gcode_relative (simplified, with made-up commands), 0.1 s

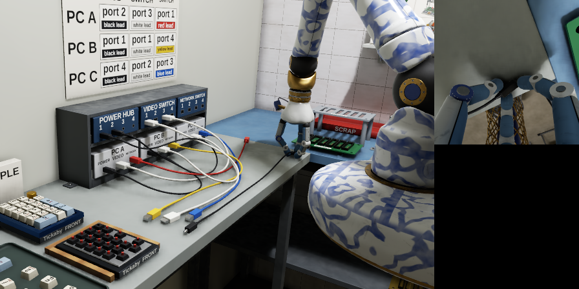R 393 -255 16, 0 -3 -100, -83 -55 2, 20, tips 0 -14 146, 22 13 144, -12 7 147. Base. Camera -35 862 383, 50 -82 -29, -84 -54 6

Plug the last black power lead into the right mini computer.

G91 G1 X0.0 Y0.0 Z0.0 A0.0 B0.0 C0.0 S5.1
